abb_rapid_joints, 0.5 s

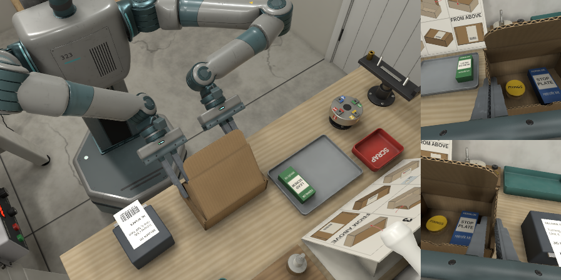R joints 128 -1 -128 116 -129 67 131, 665 55 89, 84 5 -53, 5 -100 0, 17. L joints 94 53 -92 135 -145 84 87, 657 249 88, 84 4 -54, 5 -100 0, 2. Torso joints 558. Base. Camera 1053 -74 983, -47 25 -85, 52 85 -4
T_ROB_R: MoveAbsJ [127.7,-1.1,-128.0,116.0,-129.0,66.7,130.5], vmax, fine, tool0;
T_ROB_R: g_MoveTo 16.8;
T_ROB_L: MoveAbsJ [94.3,53.4,-92.2,134.6,-145.0,84.5,87.3], vmax, fine, tool0;
T_ROB_L: g_MoveTo 1.9;
Set_torso [557.6];
Set_base [0.0,0.0,0.0];

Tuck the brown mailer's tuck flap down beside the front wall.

T_ROB_R: MoveAbsJ [132.6,2.5,-123.2,118.1,-110.8,60.3,118.0], vmax, fine, tool0;
T_ROB_L: MoveAbsJ [94.3,53.4,-92.2,134.5,-144.9,84.6,87.2], vmax, fine, tool0;
T_ROB_L: g_MoveTo 0.0;
Set_base [-0.1,0.1,0.0];
